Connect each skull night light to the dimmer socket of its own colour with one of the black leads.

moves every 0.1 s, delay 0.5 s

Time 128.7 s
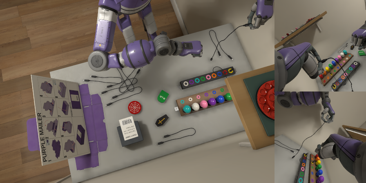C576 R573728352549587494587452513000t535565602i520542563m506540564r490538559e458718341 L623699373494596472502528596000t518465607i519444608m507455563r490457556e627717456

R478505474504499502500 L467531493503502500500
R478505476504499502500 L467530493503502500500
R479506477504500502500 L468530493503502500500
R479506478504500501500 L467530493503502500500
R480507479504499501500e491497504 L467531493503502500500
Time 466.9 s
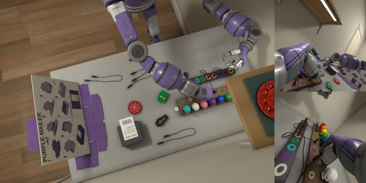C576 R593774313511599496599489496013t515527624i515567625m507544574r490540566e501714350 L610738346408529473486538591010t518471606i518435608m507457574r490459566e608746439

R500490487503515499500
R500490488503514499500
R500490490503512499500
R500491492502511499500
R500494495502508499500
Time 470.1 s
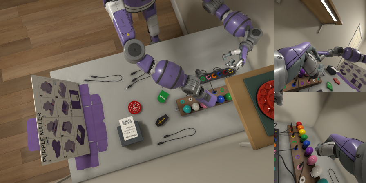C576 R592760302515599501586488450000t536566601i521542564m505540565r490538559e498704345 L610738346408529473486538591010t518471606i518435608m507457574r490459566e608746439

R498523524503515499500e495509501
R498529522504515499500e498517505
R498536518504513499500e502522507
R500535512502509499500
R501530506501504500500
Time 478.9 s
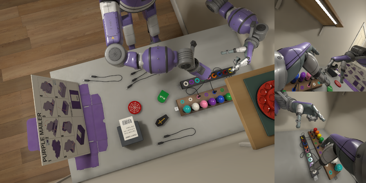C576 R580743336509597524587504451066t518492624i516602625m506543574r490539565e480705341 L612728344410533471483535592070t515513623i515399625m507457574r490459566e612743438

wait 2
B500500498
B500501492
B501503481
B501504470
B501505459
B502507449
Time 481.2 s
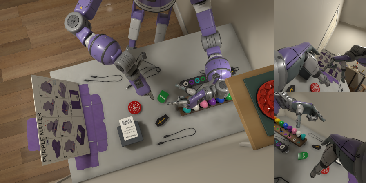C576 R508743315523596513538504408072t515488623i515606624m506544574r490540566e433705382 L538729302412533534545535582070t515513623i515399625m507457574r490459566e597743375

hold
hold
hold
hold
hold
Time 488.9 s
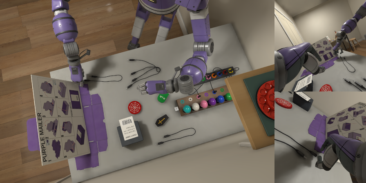C576 R421789340500600500502500400010t517529607i518565608m506544575r490540566e406716433 L508748317443582506582555516013t515473624i515434625m506456574r490460566e591749373

R504512500
R504514500
R503514499499500500500
R501511499
R500506500
R500505501t500500499
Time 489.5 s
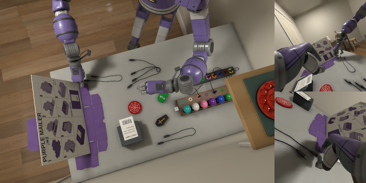C576 R422792340500600500502500400010t517529607i518565608m506544575r490540566e407718432 L508748317443582506582555516013t515473624i515434625m506456574r490460566e591749373

Ri499502501
Ri499502502
hold
Rt500502500i499500502
R500503502t500504500i500497502
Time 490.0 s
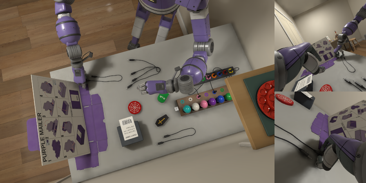C576 R423796339500600499502499400010t517529607i518564606m506544575r490540566e408720431 L508748317443582506582555516013t515473624i515434625m506456574r490460566e591749373

hold
R500502502t500504500i500497501
Ri500496501
R499502502t500502500i500496500
Rt500502500i500496500
Rt500502500i500496500
Rt500498500i500500501
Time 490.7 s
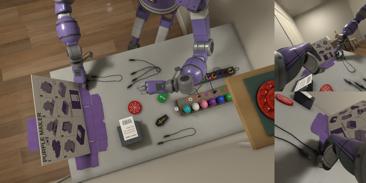C576 R423796339500600498502498400006t517532606i518562607m506544575r490540566e408720432 L508748317443582506582555516013t515473624i515434625m506456574r490460566e591749373

Rt501501498i501497498m500500498r500500498
Rm500500497r500500497
Rt500503499i500496499m500500497
Rm500500497r500500497
Rt500503499m500500497r500501498
Rr500501498
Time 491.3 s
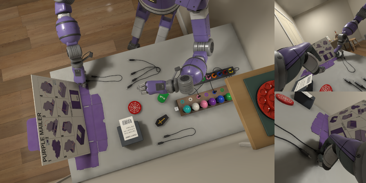C576 R423796339500600499502499400002t518534606i519558608m506544574r490540566e408720432 L508748317443582506582555516013t515473624i515434625m506456574r490460566e591749373

R500500500 L500500500499500500500
R501495500 L499500501
R503487499 L497500502498501499500
R510476495499500498500t500504499i501496498m500500499r500500499 L492500505495502498500
R518469491499499494500t500505499m500500497r500501498 L489499508492502497500
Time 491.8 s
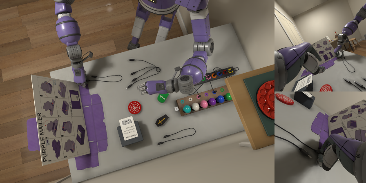C576 R423796339500600499502499400000t518535606i519556607m507544569r490541562e408720432 L508748317443582506582555516013t515473624i515434625m506456574r490460566e591749373

R527468488498499488500i501495497r500500497 L486498512490502497500
R532471487496498484500m500500497r500501497 L484497514490502497500
R536476487495498480500m500500497 L483497515489503496500
R536480489495498478500r500501498 L483496515489503496500
R537484490495498477500t501506497m500501498 L483496515490503496500
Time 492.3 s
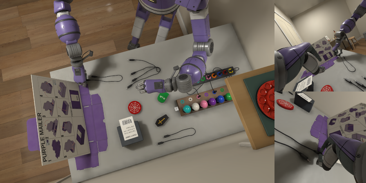C576 R427787337504600499502498400000t518535606i519556608m507544568r490541560e407717432 L505748318446584501584554510013t515473624i515434625m506456574r490460566e590749373

R536486492494498476500i501494497 L483496515490503497500
R535489493494498476500r500501499 L484496514490502497500
R534492495494498475500 L484497514490502497500
R533493497494497474500t500507496i501493496 L484499513490503497500
R530495499493497473500t501508496 L485500511491503497500
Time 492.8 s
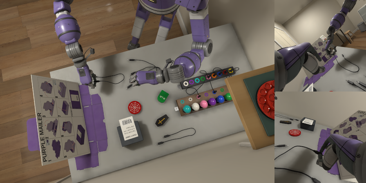C576 R447775331538592491503489401000t518536606i519556608m507544564r490542557e408718430 L497746325451586487587549496013t515473624i515434625m506456574r490460566e588750373

R528497501493497472500t501509496i502492496 L485503509491502496500
R525498503493498471500t501509495i502491495 L485506507491502497500
R520498504493498473500t501508496i502492496 L487510503493502498500
R514498504494498478500t501509495i501491494e528523500 L490511499496501499500
R510498502496499484500t500506497i500494496 L492511497
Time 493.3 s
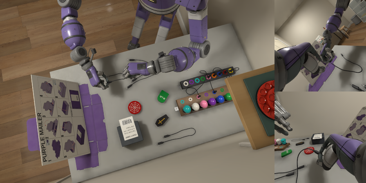C576 R466769328576564485500477403000t518536606i519556608m507545563r490543556e416733430 L488745332455585473589542484013t515473624i515434625m506456574r490460566e584751372

R506498501498499490500t500505497i500495497m500500499 L494510497
Rt500504498i501496498 L497506498
Rm500500501
R501500500500500500500m500500501
hold
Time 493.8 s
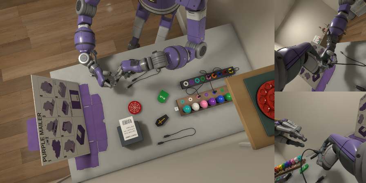C576 R476766329595524483491468406000t518536606i519556608m507545563r490543556e432749431 L482749333458584465590536478013t515473624i515434625m506456574r490460566e581752372

hold
hold
hold
L499503499501499500500
L498506498502497500500
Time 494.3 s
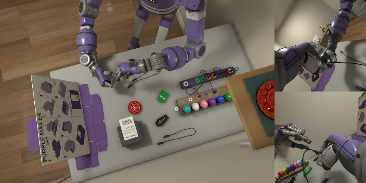C576 R477766329596521483491467406000t518536606i519556608m507545563r490543556e434750431 L481751332458584465590537478013t515473624i515434625m506456574r490460566e580752373

L496510497504495502500
L495514495505493503500
L494517496505492503500
L493517499505492502500e490510517
L494514502503495501500
L496509504
L498505503
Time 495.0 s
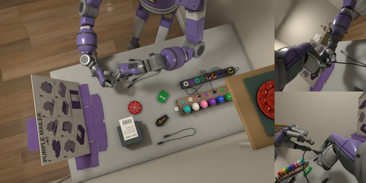C576 R477766329596521483491467406000t518536606i519556608m507545563r490543556e434750431 L480755331458585467591540486013t515473624i515434625m506456574r490460566e579754376

hold
hold
hold
Lt500495500i501505500
hold
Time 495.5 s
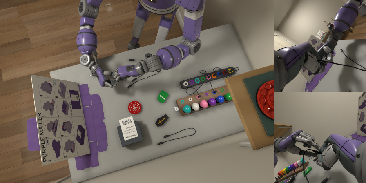C576 R477766329596521483491467406000t518536606i519556608m507545563r490543556e434749431 L477761332459585468591542494013t515473624i515434625m506456574r490460566e576757381

hold
Lt500496500i500505500
Lt500496500
Lt500496500i500505500
Lt500498500i501505500
Lt500499500i500502500
Lt500493498i501507498m500500499r500500499
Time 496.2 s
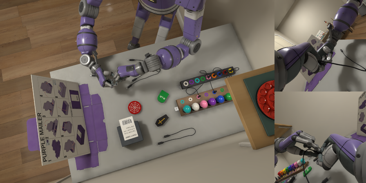C576 R477766329596521483491467406000t518536606i519556608m507545563r490543556e434749431 L477761332459585468591542494006t515468624i516439625m506456574r490460566e576757381

Lt501486495i502513495m500500497r500500497
Lt502482493i503516493
Lm500500497r500500497
Lt502482494i503517493m500500497r500500497
Lm500500497r500500497
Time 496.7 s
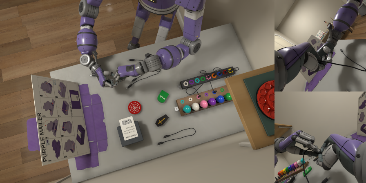C576 R477766329596521483491467406000t518536606i519556608m507545563r490543556e434749431 L477761332459585468591542494002t515466625i516443626m506456574r490460566e576757381

Lm500500497r500500497
hold
Lt502483494m500500497r500499497
Rt500502499i500498498
Rt500501500i500499500
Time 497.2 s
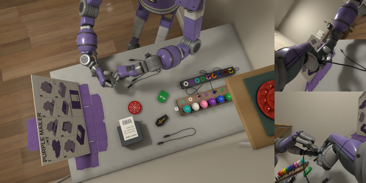C576 R477766329596521483491467406000t518536606i519556608m507545563r490543556e434749431 L477761332459585468591542494000t515464624i516444625m506456570r490460562e576757381

Rt500499500i500501500 Lm500500497r500499498
Rt500498500i500502500
Rt500497501i500503500
Rt500496500i500503500
Rt500494500i499507500m500499504r500498504
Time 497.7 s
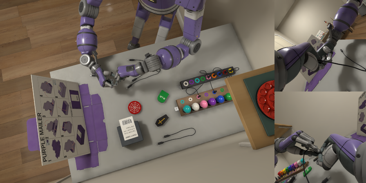C576 R477766329596521483491467406000t518536606i518557608m507545563r490543556e434749431 L477761332459585468591542494000t515464624i516444625m506456566r490459558e576757381

Rt500496500m500499507r500497506
Rt500498500m500498507r500497507
Rm500500506r500499506
Rm500500504r500500504
hold
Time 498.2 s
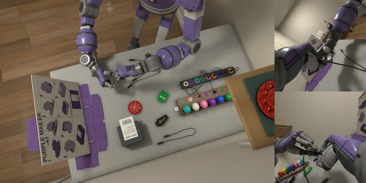C576 R477766329596521483491467406007t518531606i518561608m507545564r490543557e434749431 L477761332459585468591542494000t515464624i516444625m506455563r490458556e576757381

Rm500500502r500500501
Rr500500501
R496501499
R490504499
R479509500500500502500
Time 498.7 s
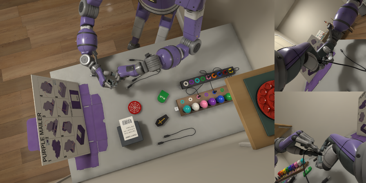C576 R477766329596521483491467406010t518529606i518565608m507543574r490540565e434749431 L477761332459585468591542494000t515464624i516444625m506455563r490458556e576757381

R467514501501501505500
R460514503503501511500 L501500500500499500500
R461511507505502519500 L504501500501498500500
R464508511506502526500 L507503500502496500500
R468506514507503529500e462469520 L510504500502495500500
R470505515508503530500e461463519 L512504501502494500500
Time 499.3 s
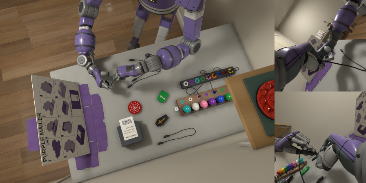C576 R468770329596524483491467406010t518529606i518565608m507543574r490540566e433748430 L477761332459585468591542494000t515464624i516444625m506455563r490458556e576757381

R473504516507503529500 L513505500502493500500
R476505516507503530500 L514506500502492500500
R479505516508502530500 L514505500502492500500
R480507516508502532500 L516507500503492499500
R482509515508503531500 L517507501503491499500
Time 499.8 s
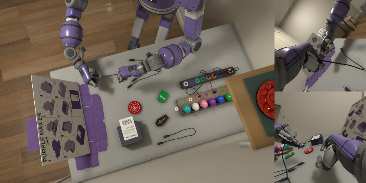C576 R449776335574565485500477403010t518529606i518565608m507543574r490540566e416734438 L481763332461586467591542502000t515464624i516444625m506455563r490458556e578759385

R484512512507503530500 L519507501503490500500
R487516509506503526500 L518507501504490500500
R492518506504502518500 L515506500503492500500
R495518503502501509500 L511505499502494499500
R498513501 L506503500
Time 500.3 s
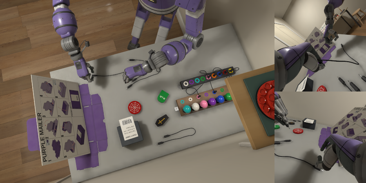C576 R436781345527596494504493400010t518529606i518565608m507543574r490540566e405717442 L490766332467588466589541518000t515464624i516444625m506455563r490458556e582761393

L502501500500499500500
R500502500
hold
R500500500
hold
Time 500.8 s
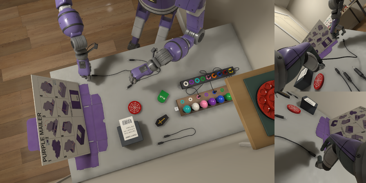C576 R431789348500600500502500400010t518529606i518565608m507543574r490540566e406720440 L497769332471590466586539531000t515464624i516444625m506455563r490458556e584762399

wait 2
R501502500
R502504500
R505508499
R507511499
R506514499
R503514500500500501500
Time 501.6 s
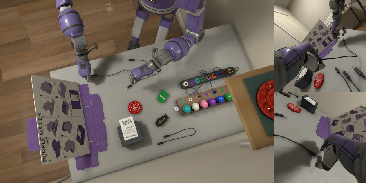C576 R431789348500600500502500400010t518529606i518565608m507543574r490540566e406721440 L497769332471589466586540531000t515464624i516444625m506455563r490458556e584762400

R501510500
R501507500
hold
hold
hold
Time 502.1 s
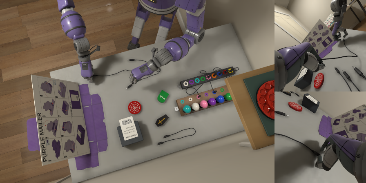C576 R433795348500600500502500400010t518529606i518565608m507543574r490540566e408724439 L497769332471589466586540531000t515464624i516444625m506455563r490458556e584762400

Rt500505500i500496500
hold
Ri501496500
Ri500496501
Rt500501500i500496501
Rt500501500i500496501
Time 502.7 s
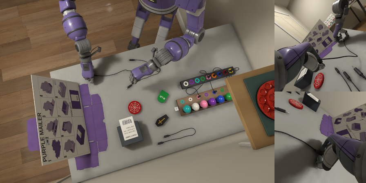C576 R434797347500600500502500400009t518530606i518564607m507543574r490540566e409725439 L497769332471589466586540531000t515464624i516444625m506455563r490458556e584762400

Rt500502500i500498500
Rt500500499i500499499
Rt501504497i501496497m500500497r500500498
R499501501t501507496i502492496r500500497
Rm500500497
Rt500505498i500494498m500500497r500500497 Lt503483494m500499499r500499500
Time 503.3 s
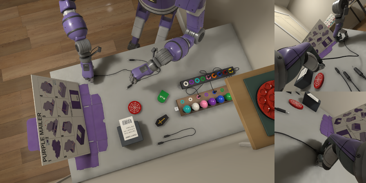C576 R434797347500600499502499400002t518534606i518558608m507543574r490540566e409725439 L497769332471589466586540531000t515464624i516444625m506455563r490458556e584762400

Rt500502500i500498500m500500497r500500497
Rt500502499m500500497
Rr500501498
R500498500 L503500501501499500500
R501492500 L509501501501499499500
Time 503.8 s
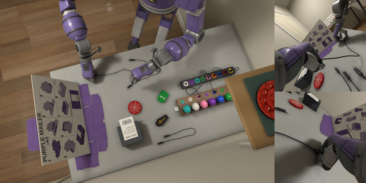C576 R434797347500600500502500400000t518535605i519557607m507543571r490540563e409725439 L497769332471589466586540531000t515464624i516444625m506455563r490458556e584762400

R504483500500500499500t500504499i500496499m500500501r500500501 L520501502502498498500
R508477500499500498500i500496498 L533500503503496498500e521495510
R516475500498501497500t501505499i501495498m500501500 L545499504504495497500e530491514
R524477500496502495500t501505498i501494497m500501499r500500499 L554497505505495496500e538486515
R532479499494502493500t501506498m500501498 L558496505505495496500e542481516
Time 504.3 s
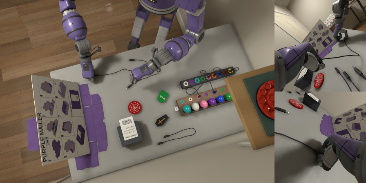C576 R434796348499600500502500400000t518535605i519557607m507543568r490541560e408724439 L498769332472590466586539532000t516464624i516444625m506454563r490457556e585762400

R539482500494502492500t501507497i501493496r500501498 L561496505505494496500e543478519
R543484500494502491500t501508496m500500498r500501498 L560495505505495497500e540475520
R546485500494502491500i502492496m500500498 L560494505505495497500
R550486499493502491500t501509495i502491495m500500498r500500498 L559494505504495496500
R554487499493503491500 L559495505504494496500
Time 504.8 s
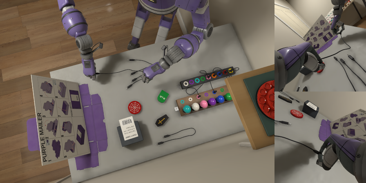C576 R442784347505600495500495400000t518536606i519556608m507544568r490541560e408723441 L520769334479593470585532541000t516464624i516444625m506454563r490457556e602755407

R555487499493503491500e522526490 L558496505505494496500e518478525
R556487500493502491500m500500498r500501499e525527489 L557497505505495496500
R556488500493502491500e530529490 L553499504504495497500
R556489499493503490500e535531491 L550500504504495497500
R557488499493503490500e539530491 L547502504504495496500
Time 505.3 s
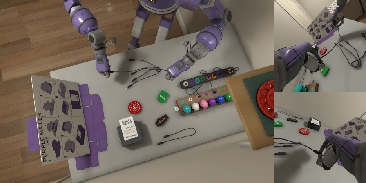C576 R467776346521596483494484401000t518536606i520556608m507545565r490542558e414733439 L553766337487596476582524551000t516464624i516444625m506454563r490457556e621741419

R556489500493502490500e542528493 L542504503504496496500
R556488500492502490500e545526495 L537507502504496497500
R556487499492503490500e548524497 L533511502504496497500
R552487499492503490500e547520499 L526516502503497498500t500483494
R545488500493502491500e542515502 L517521502501498498500
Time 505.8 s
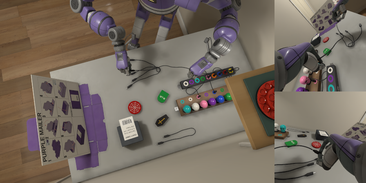C576 R498769345536588470485473405000t518536606i520556608m507544563r490543556e431748433 L582765339494598483578515561000t516464624i516444625m506454563r490457556e626733430

R534491500495502493500e532510502 L509522501
R522493500496501495500 L504518500
R510497500 L501512500
R503499500499500499500
hold
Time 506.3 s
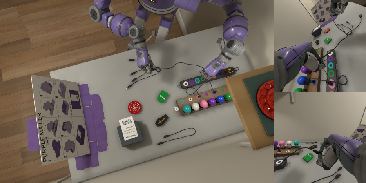C576 R527762344548576456475464410000t518536606i520556608m507544563r490543556e454760432 L599770341500599489575507566000t516464624i516444625m506454563r490457556e627731433

R500500500
hold
hold
hold
Rt501509496i500490494m500501500
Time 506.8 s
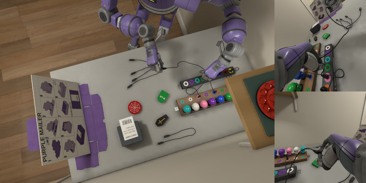C576 R535759344552571452472461412000t518536606i520556608m507544563r490543556e460761432 L601777341501599489574507566000t516464624i516444625m506454563r490457556e625732433

hold
hold
hold
hold
hold
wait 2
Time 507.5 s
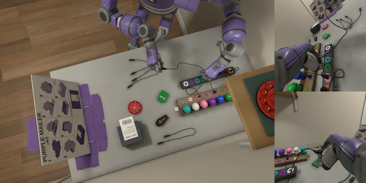C576 R535759344552571452472461412000t518536607i519556608m507545563r490543556e460761432 L601777341501599489574507566000t516464624i516444625m506454563r490457556e625732433

hold
hold
hold
hold
hold
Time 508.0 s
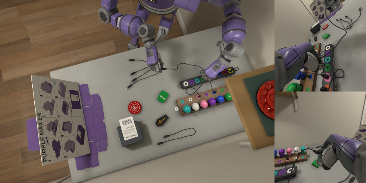C576 R535759344552571452472461412000t518536607i519556608m507545563r490543556e460761432 L601777341501599489574507566000t516464624i516444625m506454563r490457556e625732433

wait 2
L500502501502500499500
L500504502504500498500
L500507501
L500508500
L500508500
L499507501
L499505501
L500503500
hold
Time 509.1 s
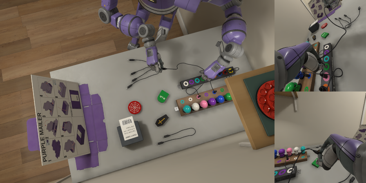C576 R535759344552571452472461412000t518536607i519556608m507545563r490543556e460761432 L601779342503600492575503567000t516464624i516444625m506454563r490457556e626732432

hold
hold
hold
hold
hold
